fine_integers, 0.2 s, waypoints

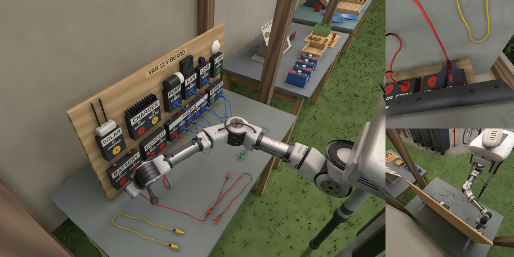R 845 362 108, 49 0 -87, -1 100 0, 11. Base. Camera 328 646 946, 45 -58 -68, -80 -60 -1
84526,36153,10845,-132,26325,-19,1120,0,0,0

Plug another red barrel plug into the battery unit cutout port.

88128,36085,10821,-245,26883,35,0,-8,-16,-3
